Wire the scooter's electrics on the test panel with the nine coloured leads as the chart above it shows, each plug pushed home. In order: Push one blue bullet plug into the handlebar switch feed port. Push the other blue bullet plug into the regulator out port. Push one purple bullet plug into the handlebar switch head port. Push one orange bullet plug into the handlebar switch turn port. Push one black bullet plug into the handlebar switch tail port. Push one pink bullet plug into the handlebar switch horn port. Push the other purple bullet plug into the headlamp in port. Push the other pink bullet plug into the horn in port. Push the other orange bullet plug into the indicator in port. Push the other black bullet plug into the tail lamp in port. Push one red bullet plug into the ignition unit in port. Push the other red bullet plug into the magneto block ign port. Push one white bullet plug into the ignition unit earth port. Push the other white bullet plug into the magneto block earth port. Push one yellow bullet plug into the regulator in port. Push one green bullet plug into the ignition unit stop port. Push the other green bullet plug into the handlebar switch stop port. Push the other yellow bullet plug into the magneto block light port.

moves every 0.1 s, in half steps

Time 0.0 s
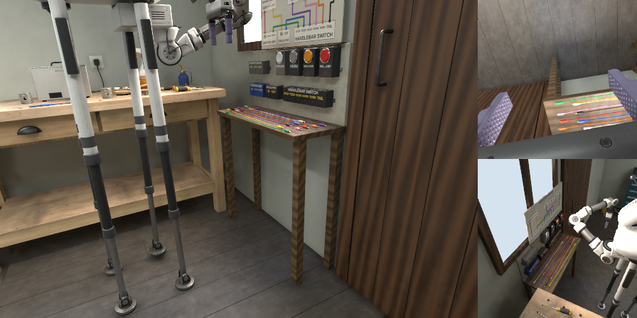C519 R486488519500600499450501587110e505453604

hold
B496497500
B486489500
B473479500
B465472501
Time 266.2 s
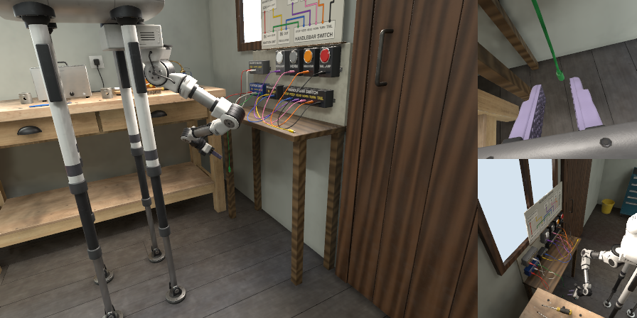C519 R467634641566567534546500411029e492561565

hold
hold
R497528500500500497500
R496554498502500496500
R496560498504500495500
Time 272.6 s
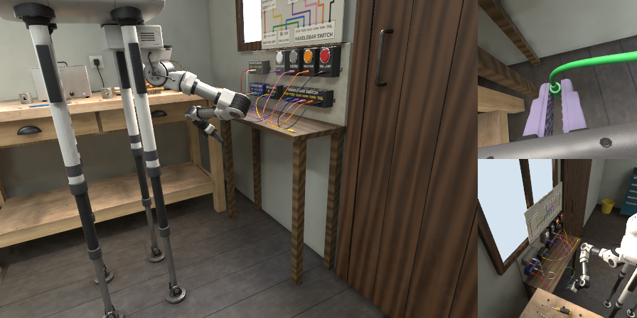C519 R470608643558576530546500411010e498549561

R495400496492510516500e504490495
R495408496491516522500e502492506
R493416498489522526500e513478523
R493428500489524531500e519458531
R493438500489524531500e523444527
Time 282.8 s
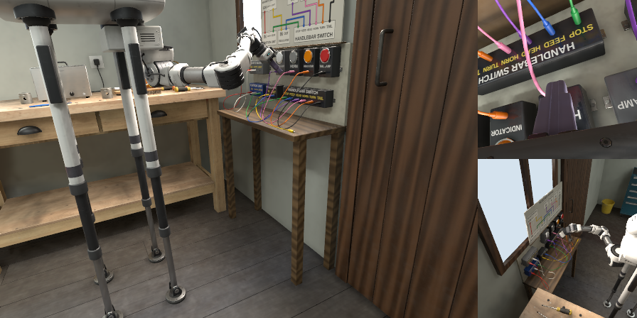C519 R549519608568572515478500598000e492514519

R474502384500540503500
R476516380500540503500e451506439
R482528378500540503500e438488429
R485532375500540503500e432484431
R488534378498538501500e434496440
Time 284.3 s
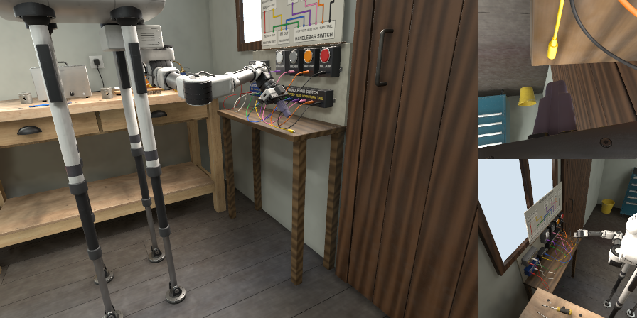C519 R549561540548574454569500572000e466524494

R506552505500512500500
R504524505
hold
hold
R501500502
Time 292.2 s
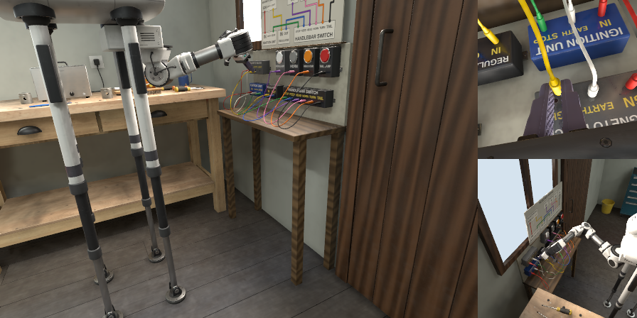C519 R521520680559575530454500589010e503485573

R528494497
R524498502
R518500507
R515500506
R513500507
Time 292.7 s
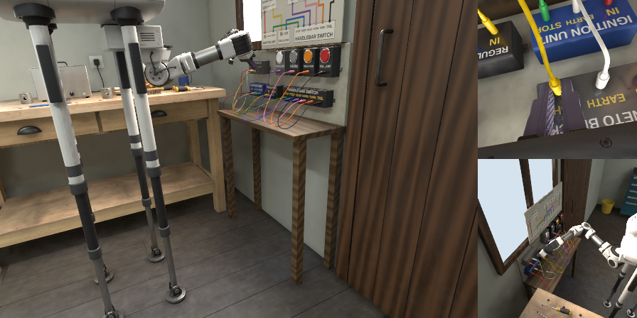C519 R526519680558576531453500588010e503487573

R516500508
R519500508
R522500509
R519500508e498494504
hold
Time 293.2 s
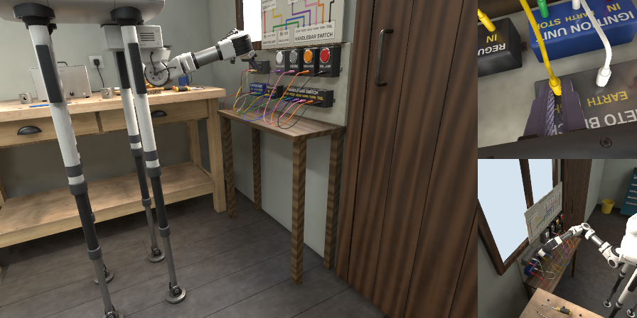C519 R528519681557577530453500588010e503487574

R507498502
R504498499
R503498500
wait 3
R500500500500500500500
hold
hold
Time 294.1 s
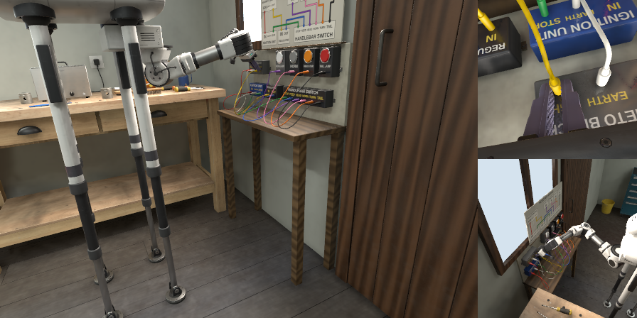C519 R528519681557576530453500588010e503486574

hold
R500500500500500500514
hold
hold
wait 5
R494482495
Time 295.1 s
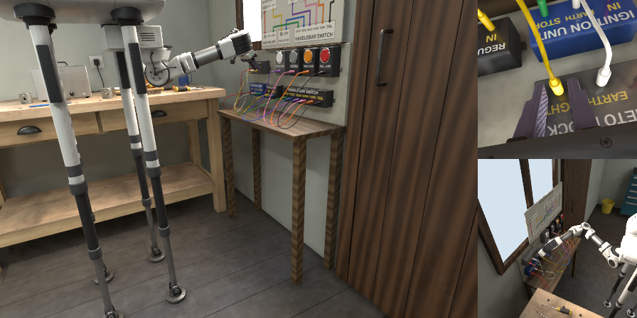C519 R528519681557576530453500588024e503486574

R485466487500500497536
R466460468
R448466452500502500500e492474460
R434466437e490470450
R425462429e487470447
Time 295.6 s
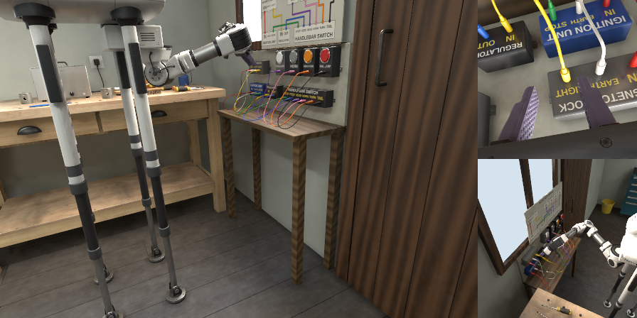C519 R518510672558576530454500589052e502481566

R422462424497500502500e486474445
R423462425e484474449
R429466431e485480454
R437470437e487484460
R452478454e490488470
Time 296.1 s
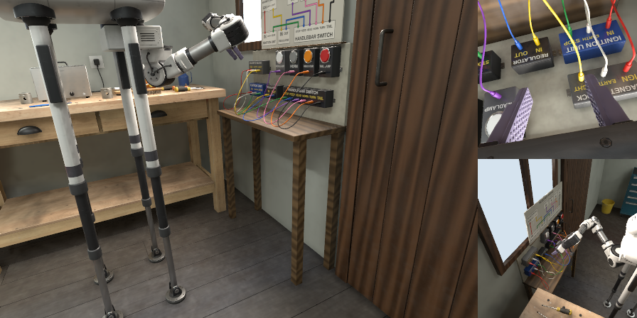C519 R500501654558576530454500589060e498475554

R469484469
R483492485
hold
R499500498
hold
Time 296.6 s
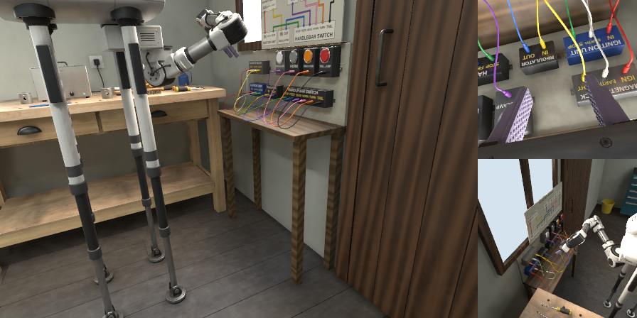C519 R495499650557576529454501589060e497474551

hold
hold
hold
hold
hold
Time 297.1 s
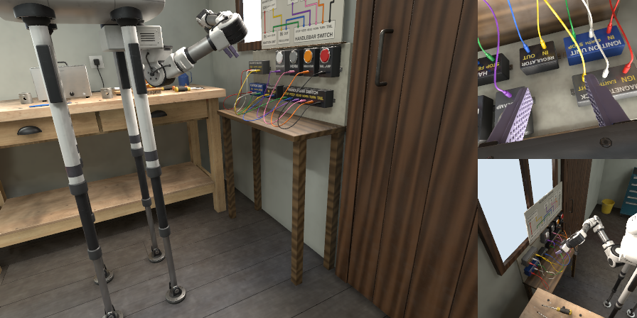C519 R495499650557577529454501589060e497474551

done
